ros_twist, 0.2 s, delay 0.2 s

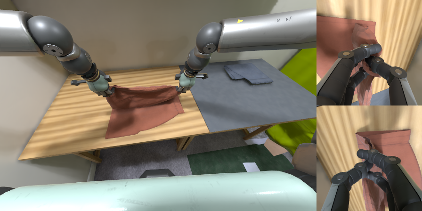R 571 -155 164, 38 4 -93, -92 -6 -38, 0, tips 0 -2 143, 23 -11 141, 0 14 149, -23 -5 142. L 531 230 195, 39 3 -92, 92 7 39, 0, tips 0 1 142, 23 11 141, 0 -13 150, -23 9 142. Base. Head -3 52. Camera 130 -3 574, 61 -3 -79, -5 -100 0

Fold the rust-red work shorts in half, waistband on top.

right_twist: {linear: {x: -0.026, y: -0.001, z: -0.030}, angular: {x: 0.00, y: 0.00, z: 0.00}}
right_gripper: {position: 0.000}
right_thumb: {thumb_x: 0.000, thumb_y: 0.000, thumb_z: 0.000}
right_index: {index_x: 0.000, index_y: 0.000, index_z: 0.000}
right_middle: {middle_x: 0.000, middle_y: 0.000, middle_z: 0.000}
right_ring: {ring_x: 0.000, ring_y: 0.000, ring_z: 0.000}
left_twist: {linear: {x: -0.042, y: -0.004, z: -0.037}, angular: {x: 0.00, y: 0.06, z: 0.00}}
left_gripper: {position: 0.000}
left_thumb: {thumb_x: 0.000, thumb_y: 0.000, thumb_z: 0.000}
left_index: {index_x: 0.000, index_y: 0.000, index_z: 0.000}
left_middle: {middle_x: 0.000, middle_y: 0.000, middle_z: 0.000}
left_ring: {ring_x: 0.000, ring_y: 0.000, ring_z: 0.000}
cmd_vel: {linear: {x: 0.000, y: 0.000}, angular: {z: 0.00}}
head: {pan: 0.00, tilt: 0.00}
